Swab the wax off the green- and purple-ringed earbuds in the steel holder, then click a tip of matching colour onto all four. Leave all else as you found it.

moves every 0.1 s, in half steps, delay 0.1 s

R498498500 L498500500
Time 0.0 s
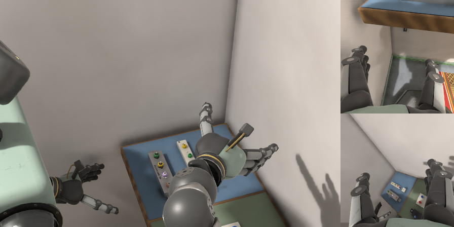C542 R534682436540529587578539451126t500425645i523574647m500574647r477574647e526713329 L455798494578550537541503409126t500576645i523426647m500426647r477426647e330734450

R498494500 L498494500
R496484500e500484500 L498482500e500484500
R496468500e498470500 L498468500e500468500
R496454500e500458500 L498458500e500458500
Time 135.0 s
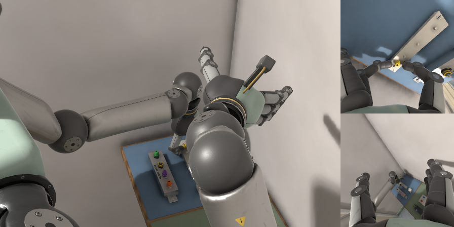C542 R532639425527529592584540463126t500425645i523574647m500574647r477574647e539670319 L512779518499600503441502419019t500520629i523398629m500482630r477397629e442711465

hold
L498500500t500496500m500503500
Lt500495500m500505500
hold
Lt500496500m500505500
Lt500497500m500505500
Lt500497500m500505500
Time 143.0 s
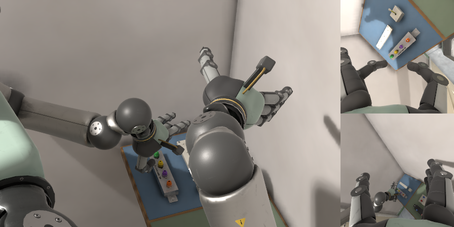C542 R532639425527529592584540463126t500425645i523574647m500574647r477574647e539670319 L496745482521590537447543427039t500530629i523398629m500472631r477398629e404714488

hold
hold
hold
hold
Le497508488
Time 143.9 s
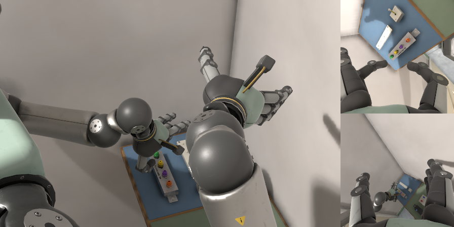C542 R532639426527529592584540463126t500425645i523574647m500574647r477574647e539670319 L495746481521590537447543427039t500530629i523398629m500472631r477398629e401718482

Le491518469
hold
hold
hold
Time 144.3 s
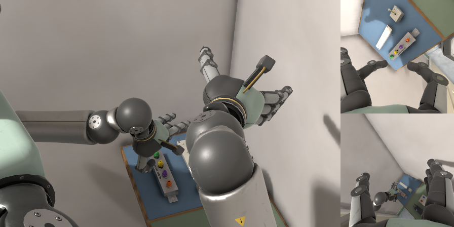C542 R532639425527529592584540463126t500425645i523574647m500574647r477574647e539670319 L495746481521590537447543427039t500530629i523398629m500472631r477398629e400720478

hold
hold
hold
hold
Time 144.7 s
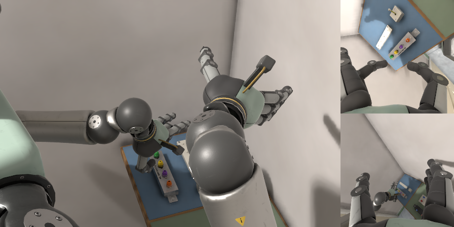C542 R532639425527529592584540463126t500425645i523574647m500574647r477574647e539670319 L495746481521590537447543427039t500530629i523398629m500472631r477398629e400720479

hold
hold
hold
hold
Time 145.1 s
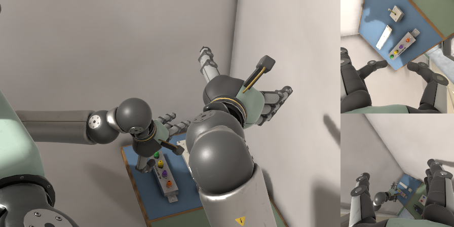C542 R532639425527529592584540463126t500425645i523574647m500574647r477574647e539670319 L495746481521590537447543427039t500530629i523398629m500472631r477398629e400720479

done
